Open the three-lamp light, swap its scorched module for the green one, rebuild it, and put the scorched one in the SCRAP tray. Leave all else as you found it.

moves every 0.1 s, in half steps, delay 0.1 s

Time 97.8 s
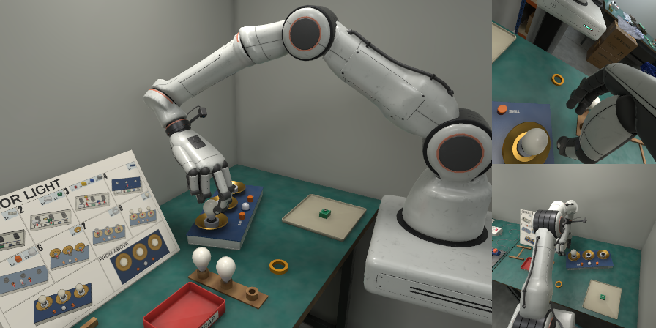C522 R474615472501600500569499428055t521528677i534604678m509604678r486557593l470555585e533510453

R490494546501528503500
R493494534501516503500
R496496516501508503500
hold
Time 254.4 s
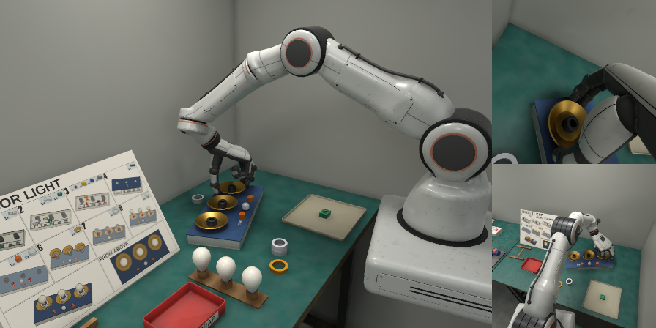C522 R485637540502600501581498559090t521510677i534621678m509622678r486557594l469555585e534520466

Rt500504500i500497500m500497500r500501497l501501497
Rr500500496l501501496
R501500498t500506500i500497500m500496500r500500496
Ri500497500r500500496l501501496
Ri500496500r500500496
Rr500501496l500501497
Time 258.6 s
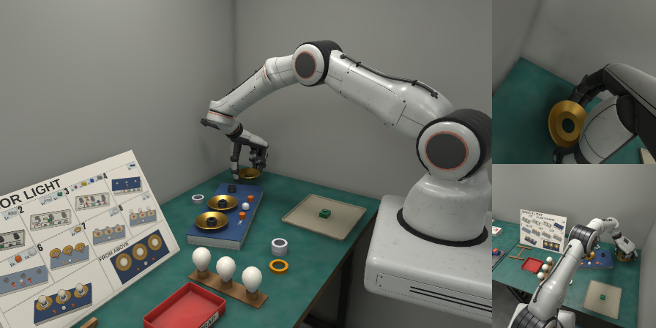C522 R499640576502600500570499572088t521510677i534619678m509620678r486560583l470558576e542529482

R501520498
R501516498
hold
hold
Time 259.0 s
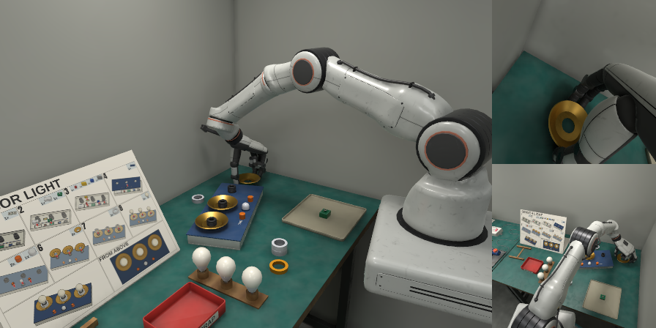C522 R499645576502600500569499572088t521510677i534618678m509620678r486560583l470558576e542532482

R503500499t501506500i499498500m500497500r499500499
Rt501505500m500498500r499500500
Rt501503500m500499500r500500501l500500501
Rt500501500i501500500m500501500r501500500l500500501
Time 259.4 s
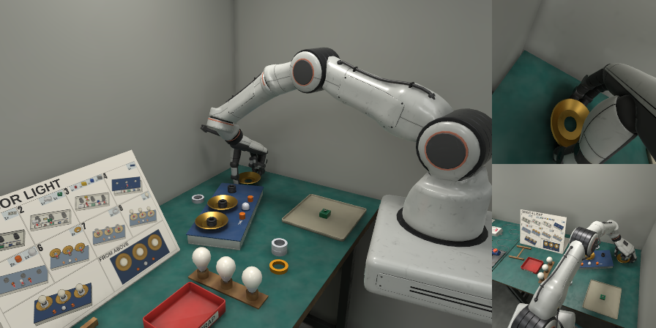C522 R498645576502600500569499572084t521511677i533617678m509617678r486559583l469558576e542532482

R503498499t500499500i501501500m500502500l501500500
Rt500498500i501502500m500503500l500500499
Rt500498500i500503500m500503500
Rt500497500i500503500m500503500
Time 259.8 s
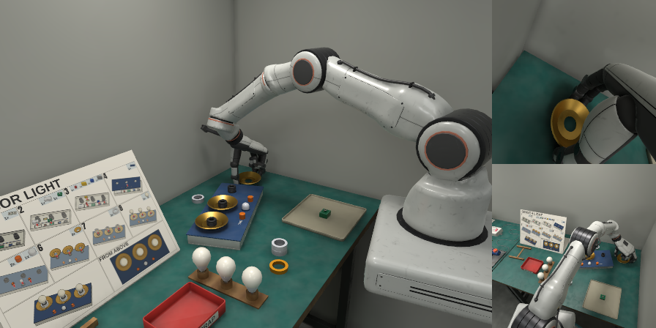C522 R499645576502600500569499572087t521510677i534618678m509619678r487559583l469558576e542532483

Rt500493500i500507500m500507500r499500502l501499502
Rt500488500i500511500m500511500r500498504l500500502
Rt500488500r500497505l500499502
Rt500493500r500497505l500499502
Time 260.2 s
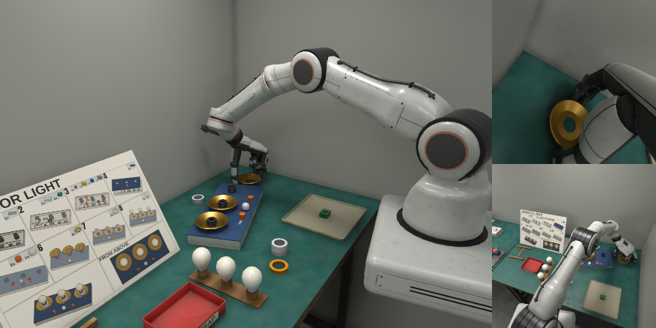C522 R499645576502600500569499572107t521501677i534628678m509629678r486558586l469558577e542532482

R501494498t500501500m500501500r500499504l500500502
R501478498t500505500l501500502
R502458496r500500502l501500502
R499438487r499501502l500500502
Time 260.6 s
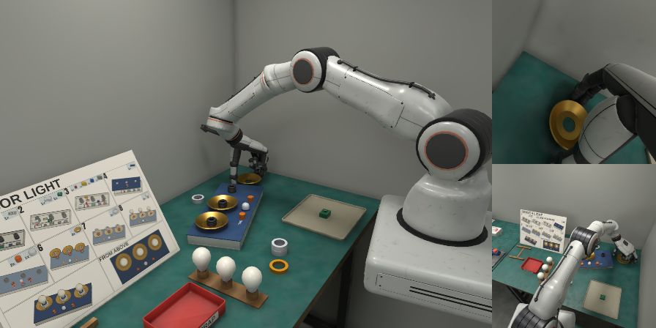C522 R499644576502600500569499572110t521499677i534630678m509631678r487556591l469557579e542531482

R493430469t500501500r499501502l500500502
R487436443r500501502l500500502
R482450419
R477466404r500500501l501499502
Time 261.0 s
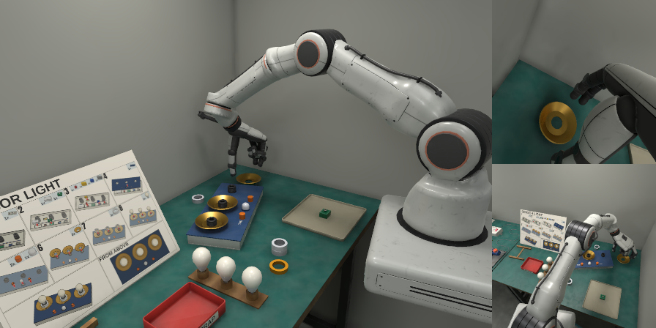C522 R497630570502600500569499572108t521502677i534631678m509631678r486557593l469557582e543520477

R475480399
R475490399500500500500
R475496399
R476498397
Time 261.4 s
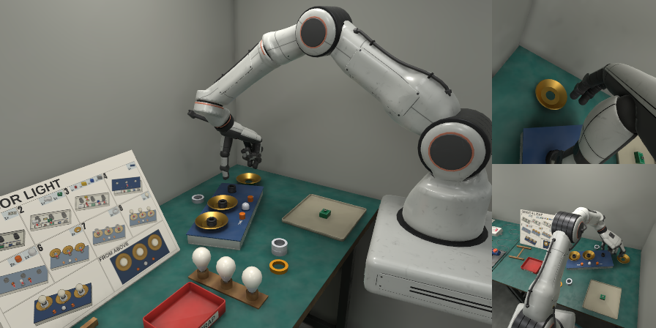C522 R491625548501600501569498572108t521502677i534631678m509631678r486557594l470556584e542509466

R476500397
R478500402
R478500411500500500500
R480500423
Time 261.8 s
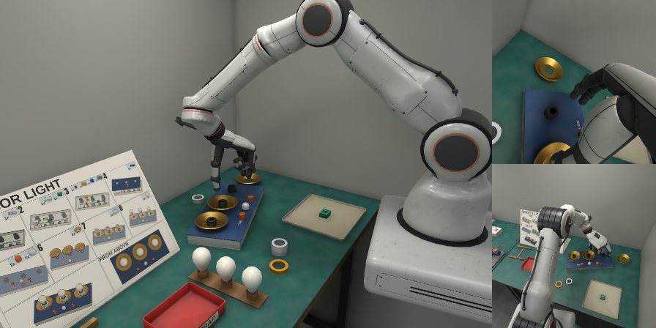C522 R486625526501600502569498572108t521502677i534631678m509631678r486557594l470556584e540503455

R484500435
R490500450
R492498466498500499500
R496500483
